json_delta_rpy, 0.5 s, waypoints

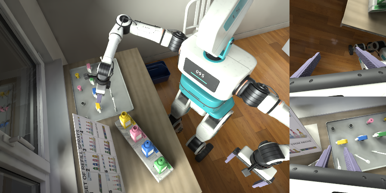R 533 -383 201, 23 -20 -95, -67 -74 0, 44. L 300 410 253, 0 0 -100, 0 -100 0, 128. Base. Camera 743 298 1168, -36 -43 -83, -75 66 -2

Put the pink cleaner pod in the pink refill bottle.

{"right": {"position": {"x": 16.5, "y": -191.1, "z": -20.6}, "rotation": {"roll": -2.0, "pitch": -2.3, "yaw": -2.5}}, "left": {"position": {"x": 0.1, "y": 0.0, "z": 0.2}, "rotation": {"roll": 0.1, "pitch": 0.0, "yaw": 0.0}}}
